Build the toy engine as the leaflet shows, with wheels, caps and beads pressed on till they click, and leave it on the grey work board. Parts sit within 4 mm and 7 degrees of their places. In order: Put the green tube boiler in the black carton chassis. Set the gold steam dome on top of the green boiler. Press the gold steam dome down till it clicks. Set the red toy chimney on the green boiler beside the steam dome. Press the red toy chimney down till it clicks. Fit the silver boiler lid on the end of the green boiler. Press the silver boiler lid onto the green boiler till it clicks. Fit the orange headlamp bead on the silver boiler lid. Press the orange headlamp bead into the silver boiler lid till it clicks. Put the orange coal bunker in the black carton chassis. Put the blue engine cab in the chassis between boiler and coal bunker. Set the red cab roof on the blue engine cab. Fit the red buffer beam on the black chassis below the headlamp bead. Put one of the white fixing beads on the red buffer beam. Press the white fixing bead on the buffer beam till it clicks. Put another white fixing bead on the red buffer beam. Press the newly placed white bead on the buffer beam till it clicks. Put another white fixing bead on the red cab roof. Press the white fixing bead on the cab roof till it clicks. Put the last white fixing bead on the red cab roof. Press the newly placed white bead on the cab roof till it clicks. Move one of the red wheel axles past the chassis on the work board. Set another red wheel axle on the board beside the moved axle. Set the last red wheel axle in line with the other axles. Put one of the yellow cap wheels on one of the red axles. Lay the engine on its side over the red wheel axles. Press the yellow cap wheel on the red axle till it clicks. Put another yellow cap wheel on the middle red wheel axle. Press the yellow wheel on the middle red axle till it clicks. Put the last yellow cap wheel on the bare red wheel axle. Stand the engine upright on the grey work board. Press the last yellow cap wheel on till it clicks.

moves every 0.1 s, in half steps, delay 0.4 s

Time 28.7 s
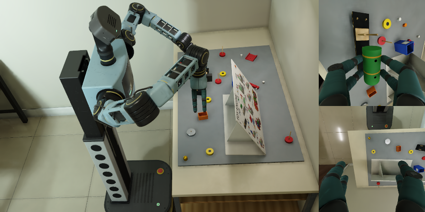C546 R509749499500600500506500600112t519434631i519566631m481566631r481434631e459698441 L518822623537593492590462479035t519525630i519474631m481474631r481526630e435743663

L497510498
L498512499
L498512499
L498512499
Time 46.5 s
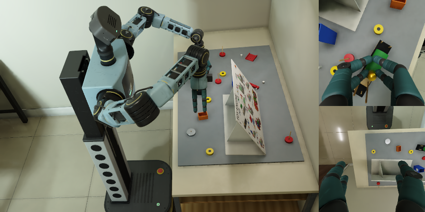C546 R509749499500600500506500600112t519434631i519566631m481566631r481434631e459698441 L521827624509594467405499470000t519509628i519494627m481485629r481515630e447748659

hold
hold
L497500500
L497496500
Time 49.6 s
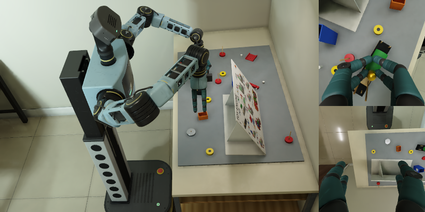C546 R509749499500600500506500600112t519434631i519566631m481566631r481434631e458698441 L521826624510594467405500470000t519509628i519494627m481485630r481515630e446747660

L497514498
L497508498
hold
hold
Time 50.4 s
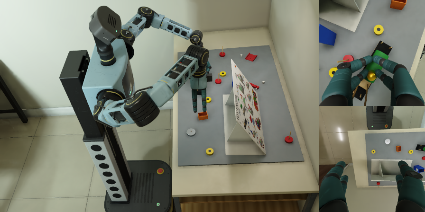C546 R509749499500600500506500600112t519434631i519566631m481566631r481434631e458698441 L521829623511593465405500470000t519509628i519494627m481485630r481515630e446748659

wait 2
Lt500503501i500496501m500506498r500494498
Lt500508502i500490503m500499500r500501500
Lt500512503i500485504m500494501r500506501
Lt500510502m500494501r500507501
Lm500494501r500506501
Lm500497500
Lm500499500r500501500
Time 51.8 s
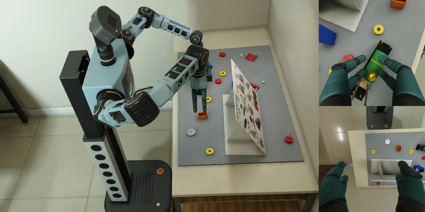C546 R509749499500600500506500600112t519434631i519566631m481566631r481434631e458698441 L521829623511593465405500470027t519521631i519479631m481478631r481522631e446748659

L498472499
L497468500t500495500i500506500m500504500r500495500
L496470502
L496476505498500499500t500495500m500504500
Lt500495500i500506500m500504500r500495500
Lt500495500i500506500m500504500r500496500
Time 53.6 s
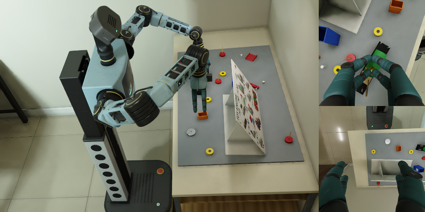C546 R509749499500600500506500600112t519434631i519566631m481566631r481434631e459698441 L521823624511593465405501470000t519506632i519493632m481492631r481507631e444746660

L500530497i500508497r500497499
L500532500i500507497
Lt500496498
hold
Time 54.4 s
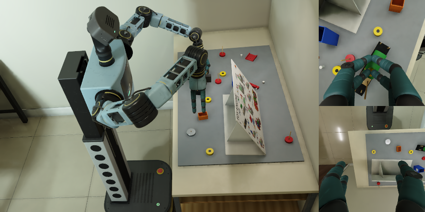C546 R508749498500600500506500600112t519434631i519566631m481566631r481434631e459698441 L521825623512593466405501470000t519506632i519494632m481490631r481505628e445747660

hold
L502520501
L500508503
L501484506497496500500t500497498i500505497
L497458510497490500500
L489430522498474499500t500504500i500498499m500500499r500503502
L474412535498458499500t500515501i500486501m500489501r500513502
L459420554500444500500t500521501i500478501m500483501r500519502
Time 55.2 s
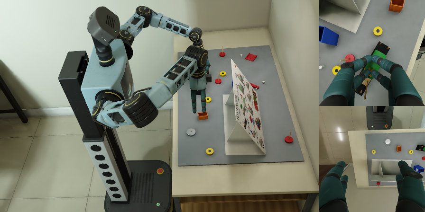C546 R508749498500600500506500600112t519434631i519566631m481566631r481434631e459698441 L521824623511593466405501470000t519506631i519494632m481490631r481505628e445747660

L450442573500434500500t500518500i500480500m500484501r500518501
L446468589502428501500i500488499
L441490598502424501500t500503499e409462504
L438508603500424503500i500499500e416470499
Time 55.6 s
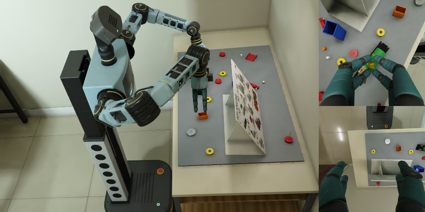C546 R509749499500600500506500600112t519434631i519566631m481566631r481434631e459698441 L519814628517593468410500455010t519514631i519488631m481488631r481511631e439743662

L435520606499422502500t500499500
L434534605500422503500
L436546602502424501500i500501500
L442562594502426501500t500499501
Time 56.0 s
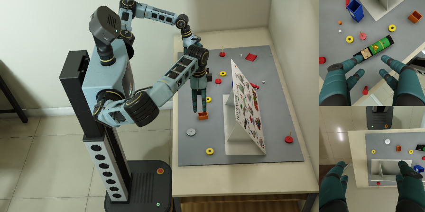C546 R509749499500600500506500600112t519434631i519566631m481566631r481434631e459698441 L511809642528593477435501424039t519528631i519473631m481475631r481526631e425735664

L448576586502428501500t500499500
L458588569502436501500i500501500
L466588552502446501500
L477572530502462501500
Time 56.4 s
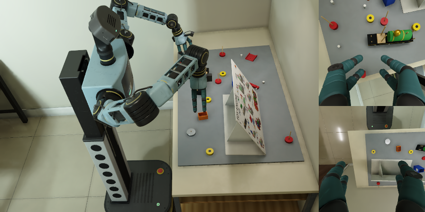C546 R509749499500600500506500600112t519434631i519566631m481566631r481434631e459698441 L501815660534594491474500403038t519527631i519473631m481474631r481526631e413731663

L486550515502478501500
L495526504502490501500
hold
L498502499500498500500
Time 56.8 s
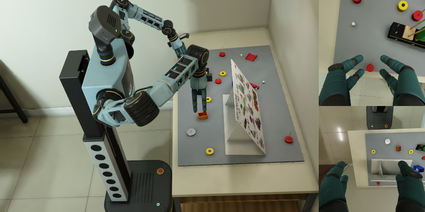C546 R509749499500600500506500600112t519434631i519566631m481566631r481434631e459698441 L494829672534594503509500400036t519526631i519474631m481474631r481526631e414731663

hold
hold
hold
hold
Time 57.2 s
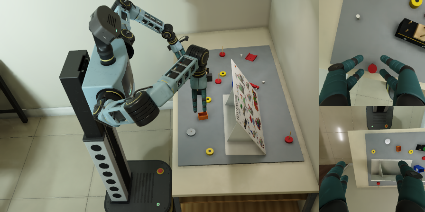C546 R509749499500600500506500600112t519434631i519566631m481566631r481434631e459698441 L493834673533594506516500401036t519526631i519474631m481474631r481526631e417732663

L500506497
L501514496
L501528496501500498500
L500540497
L498546496
L498544499t500495500i500505500m500506500r500494500
L498534496
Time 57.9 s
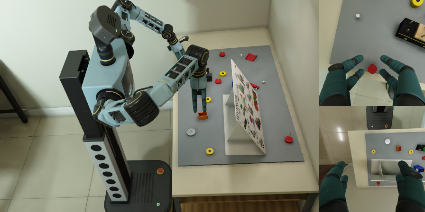C546 R509749499500600500506500600112t519434631i519566631m481566631r481434631e459698441 L493835673533594505516500401036t519526631i519474631m481474631r481526631e417733663

L498522499i500505500
Lt500495500i500505500m500506500r500494500
Lt500496500i500505500m500506500r500494500
Lt500496500i500505500m500506500r500494500
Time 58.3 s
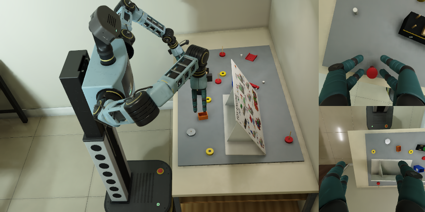C546 R509749499500600500506500600112t519434631i519566631m481566631r481434631e459698441 L494842673534594506516500401035t519525631i519474631m481475631r481526631e421735664

Lt500495500i500505500m500506500r500494500
Li500505500m500506500r500494500
Lt500496500i500505500m500501499r500499499
Lt500495500i500505500
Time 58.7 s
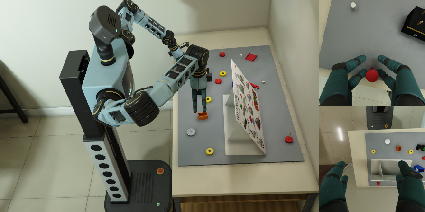C546 R509749499500600500506500600112t519434631i519566631m481566631r481434631e459698441 L494845673534594506516500401022t519519631i519481631m481482631r481518631e423737664

Li500505500
Lt500495500i500505500
Lt500495500i500505500
Lt500495500i500505500m500501500r500499500
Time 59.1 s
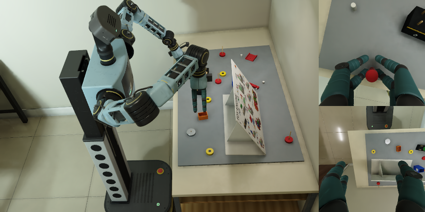C546 R509749499500600500506500600112t519434631i519566631m481566631r481434631e459698441 L494845673534594506516500401012t519514631i519486631m481485632r481515632e423737664

Lt500497500i500503500
Lt500498498i500505497m500505498r500494498
Lt500495497i500509495m500510496r500489496
L498494499t500499498i500504497m500505498r500495498
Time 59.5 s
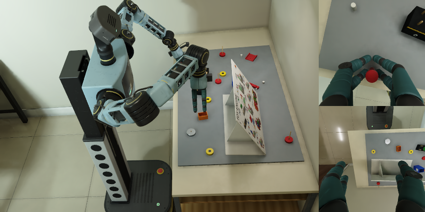C546 R509749499500600500506500600112t519434631i519566631m481566631r481434631e459698441 L494845673534594506516500401001t519508631i519491631m481485631r481516631e423737664

L497486498
L499470494500504500500t500499500
L501448488500512500500i500503499
L510428473500524500500e467480498
L520416450500538500500t500498499e465482496
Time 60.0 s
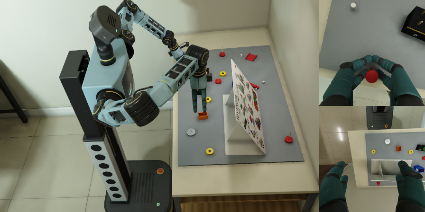C546 R509749499500600500506500600112t519434631i519566631m481566631r481434631e459698441 L494845673534594506516500401000t519507630i519494630m481486631r481515631e423737664

L532416424500550500500e477490498
L542422401500558500500e493500500
L549430384500562500500
L556440372498564499500
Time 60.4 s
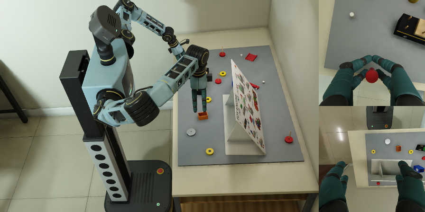C546 R509749499500600500506500600112t519434631i519566631m481566631r481434631e459698441 L495836670534594503509500400000t519507631i519494630m481486631r481515631e420734664

L558450366497566500500
L559458364497568500500
L558466366500568500500
L557478368500568500500
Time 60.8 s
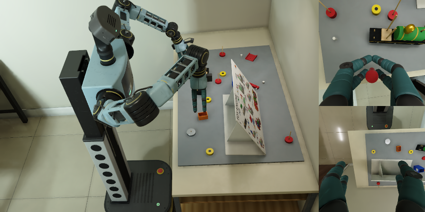C546 R509749499500600500506500600112t519434631i519566631m481566631r481434631e459698441 L502824655534594493477501403000t519507630i519494630m481486631r481515631e417733663

L550494380500564500500
L544512395498560499500
L533522422498550499500
L520526450498536499500
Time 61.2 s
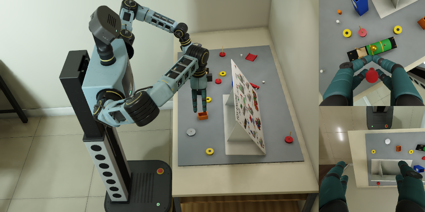C546 R509749499500600500506500600112t519434631i519566631m481566631r481434631e459698441 L512818633528594481442500418000t519507630i519494630m481486631r481515631e426737664

L509520474498522499500
L501512488
hold
hold
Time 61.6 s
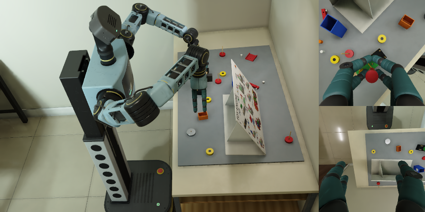C546 R509749499500600500506500600112t519434631i519566631m481566631r481434631e459698441 L519819617520594472419500441000t519507630i519494630m481486631r481515631e440743662

hold
hold
hold
hold
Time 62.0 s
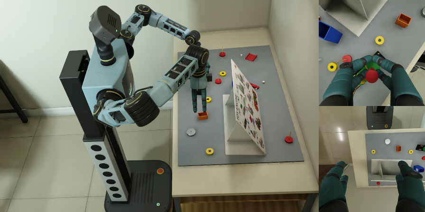C546 R509749499500600500506500600112t519434631i519566631m481566631r481434631e459698441 L520822615518594470415500447000t519507630i519494630m481486631r481515631e443745661

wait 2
L497498500503500500500
L497500500
L497500500504500501500
L497504500
L497508500
L498514499
L498516499
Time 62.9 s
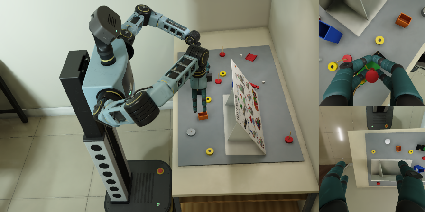C546 R509749499500600500506500600112t519434631i519566631m481566631r481434631e459698441 L520822615519594471415500447000t519507630i519494630m481486631r481515631e443745661

L498514499
L498510499
hold
hold
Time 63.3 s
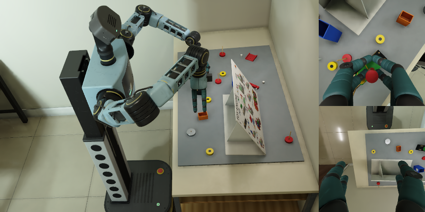C546 R509749499500600500506500600112t519434631i519566631m481566631r481434631e459698441 L520823615518594472415501447000t519507630i519494630m481486631r481515631e444746660

hold
hold
Lt500501500i500501499m500503499r500497499
Lt500508501i500493500m500497500r500503500
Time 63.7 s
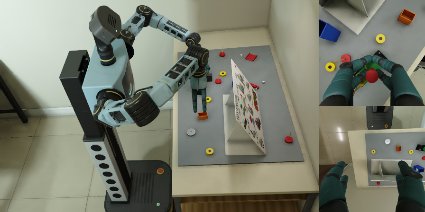C546 R509749499500600500506500600112t519434631i519566631m481566631r481434631e459698441 L520825615518594472415501447000t519507630i519494630m481486631r481515631e444746660

Lt500516501i500484501m500491501r500509501
Lt500517501i500481501m500489501r500511501
Lm500491500r500509500
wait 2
Lm500499500
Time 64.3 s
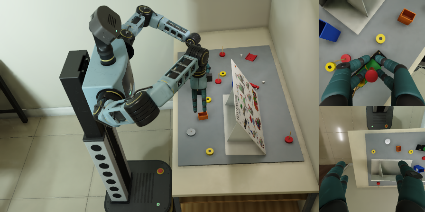C546 R509749499500600500506500600112t519434631i519566631m481566631r481434631e459698441 L520825615518594472415501447016t519517631i519485631m481481631r481519631e444747660

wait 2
L497490500
L497480500
L498468499
L497462498t500494500i500506500m500505500r500495500
L498464496
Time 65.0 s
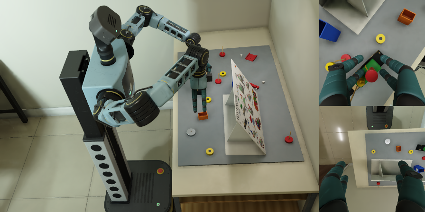C546 R509749499500600500506500600112t519434631i519566631m481566631r481434631e459698441 L520825615518594472415501447036t519526632i519474631m481474631r481526631e444747660

L498470499502500501500t500494500m500505500
Lt500494500i500506500m500505500r500495500
L498490499t500494500i500505500m500505500r500495500
L498496499500502500500t500494500i500506500m500505500
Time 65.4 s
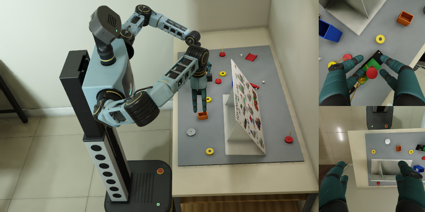C546 R509749499500600500506500600112t519434631i519566631m481566631r481434631e459698441 L520821615518594472415501447034t519525632i519475631m481475631r481526631e443745661

Lt500494500i500506500m500505500r500495500
Lt500495500i500506500m500505500r500495500
Li500506500m500505500
Li500504500m500505500r500495500
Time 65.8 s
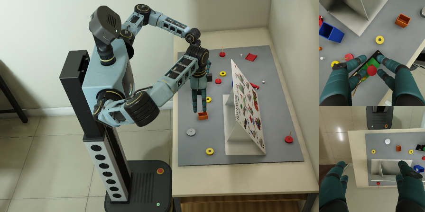C546 R509749499500600500506500600112t519434631i519566631m481566631r481434631e459698441 L520818615518595473415501447019t519517632i519482631m481481631r481520631e443745661

Lm500504500r500495500
Lt500497499i500503499m500502499r500498499
Lt500499500i500501500m500502500r500498500
Lm500501500
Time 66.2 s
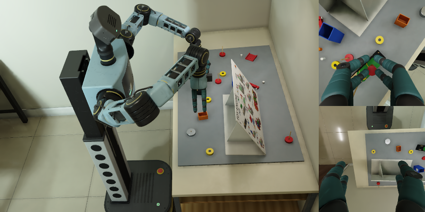C546 R509749499500600500506500600112t519434631i519566631m481566631r481434631e459698441 L520818615518595473415501447006t519511632i519488631m481486631r481515631e443745661

Lt500501500i500499500
L497502498
L497506498r500499500
L497512498
L498514499
L500520497
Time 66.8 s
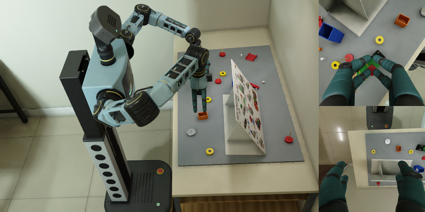C546 R509749499500600500506500600112t519434631i519566631m481566631r481434631e459698441 L520818615518595473415501447002t519509631i519491631m481490631r481510631e443745661

L500524497
L500528497
L500530497m500500501r500500501
hold
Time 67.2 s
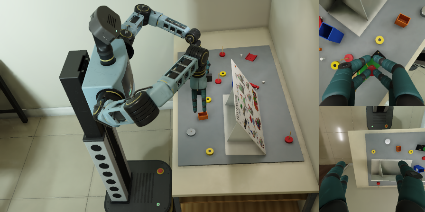C546 R509749498500600500506500600112t519434631i519566631m481566631r481434631e459697441 L520818615518595473415501447003t519509631i519490631m481490631r481510631e443745661

Lr500500502
hold
Lm500501502r500500503
hold
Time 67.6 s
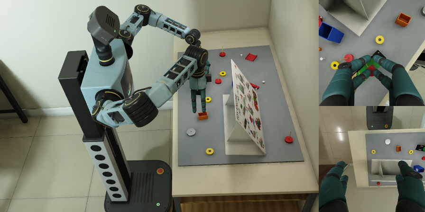C546 R508749498500600500506500600112t519434631i519566631m481566631r481434631e459698441 L520819615518595474415502447003t519509631i519490631m481490630r481510630e444745660

hold
L501522498
L501512498
L499488494497498500500m500502501
L495462484499498502500t500506500i500494500m500496501r500507502
L483434462502496501500t500518500i500482500m500481500r500522501
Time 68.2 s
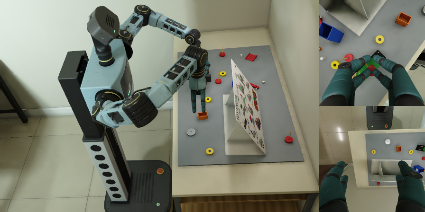C546 R508749498500600500506500600112t519434631i519566631m481566631r481434631e459698441 L520819615518595474415502447003t519510631i519490631m481490631r481509631e444745660

L467412440505496504500t500529500i500471500m500470499r500531499
L454406421508494506500m500475499r500525498
L448410406510494507500r500514498
L447414398510494507500
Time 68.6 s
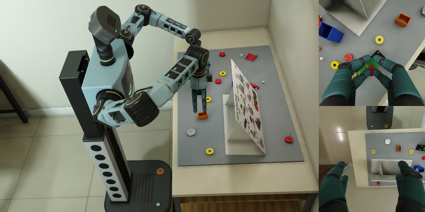C546 R509749499500600500506500600112t519434631i519566631m481566631r481434631e459698441 L520818614517595474415501447005t519510631i519490631m481490632r481510632e444745660

L447414390510494507500t500501500e558494479
L446414389508494506500i500499500e570490470
L444416391508494506500
L448424403506496505500
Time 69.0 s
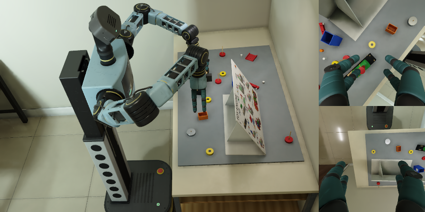C546 R509749498500600500506500600112t519434631i519566631m481566631r481434631e458698441 L514803603515596478417501444058t519538631i519464631m481464632r481537632e444743660

L456436419505498506500
L469452442
L479468462
L487484480
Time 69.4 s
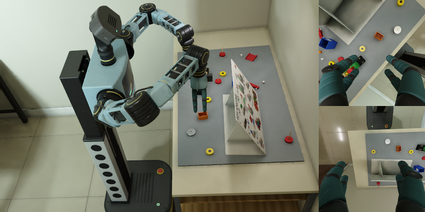C546 R509749499500600500506500600112t519434631i519566631m481566631r481434631e459698441 L506790586513598484419501441062t519539631i519461631m481461631r481539631e454742657

L492492491500498500500
hold
hold
L498500499500500500500
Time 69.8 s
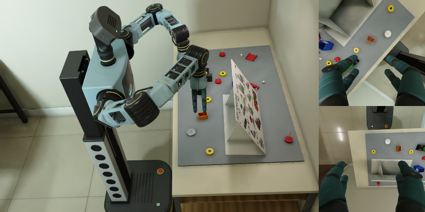C546 R509749498500600500506500600112t519434631i519566631m481566631r481434631e458698441 L500781575511598486420500441062t519539631i519461631m481461631r481539631e463740651

hold
hold
hold
L497500500
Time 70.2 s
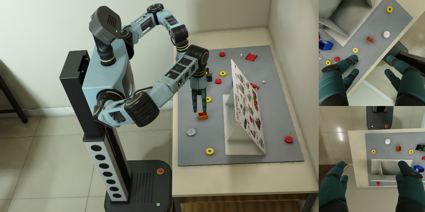C546 R509749498500600500506500600112t519434631i519566631m481566631r481434631e458698441 L500780574511598486420500440062t519539631i519461631m481461631r481539631e464740650

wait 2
R498502499 L497504500
R498512499e502514501 L498514499e501512498
R497528500e502530501 L498528499e501528498
R497546500e502546501 L498544499e501546498
R497560500e503556500 L498560499e500556500
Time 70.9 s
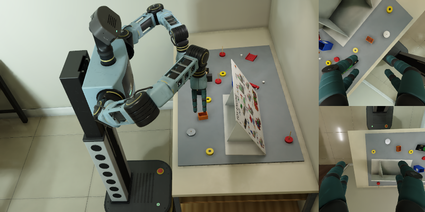C546 R509749498500600500506500600112t519434631i519566631m481566631r481434631e458698441 L500780574511598486420500440062t519539631i519461631m481461631r481539631e464740650

R498566499e503560500 L497566500e500560500
R498566499e503562500 L497566500e500560500
R497564498e503562500 L497562500e500562500
R496558499e503560500 L497558500e501560498
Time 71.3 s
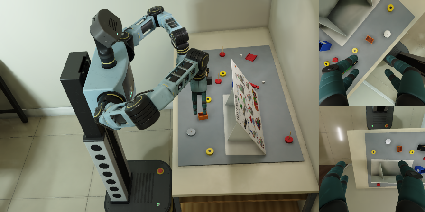C546 R509754499500600500506500600112t519434631i519566631m481566631r481434631e459701441 L500785574511598486420500440062t519539631i519461631m481461631r481539631e464744650

R496554499e502556501 L498554499e501556498
R497554500e502554501 L498554499e501556498
R497552500e502554501 L498552499e501554498
R498552499e502554501 L497552500e501554498
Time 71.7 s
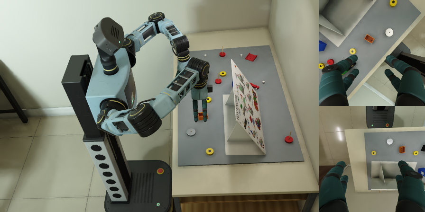C546 R509765498500600500506500600112t519434631i519566631m481566631r481434631e459711441 L500796574511598486420500440062t519539631i519461631m481461631r481539631e464753651

R498550499e502554501 L497550500e501552498
R498542499e500552503 L497542500e501550498
R497528500e499540504 L498528499e504538498
hold
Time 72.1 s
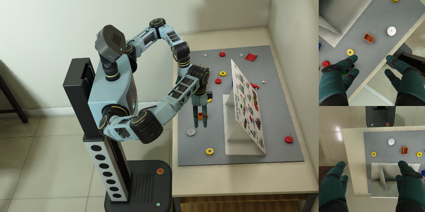C546 R509774498500600500506500600112t519434631i519566631m481566631r481434631e459720440 L500805574511598486420500440062t519539631i519461631m481461631r481539631e464763651

hold
hold
hold
L495508486493504500500
